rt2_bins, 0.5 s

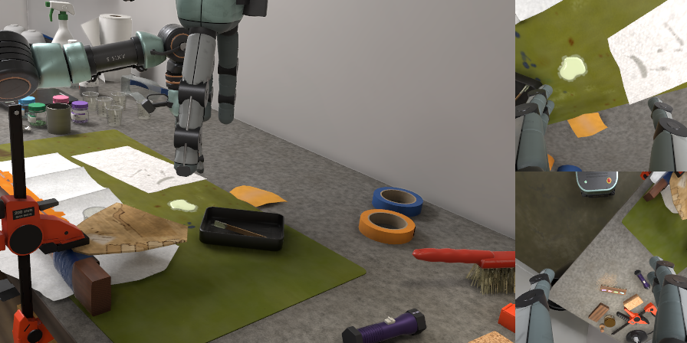R 632 16 359, 0 0 -100, 0 100 0, 126, tips 0 -75 146, 12 74 147, -12 74 147. L 500 675 90, 12 3 -99, -39 92 -2, 126, tips 0 75 145, 12 -74 147, -12 -74 146. Camera 707 -471 512, -4 93 -36, 99 8 9

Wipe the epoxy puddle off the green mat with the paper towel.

0 128 128 128 128 128 128 0 128 128 128 128 128 128 128 128 128 64 184 115 126 134 198 0 128 128 128 128 128 128 128 128 128
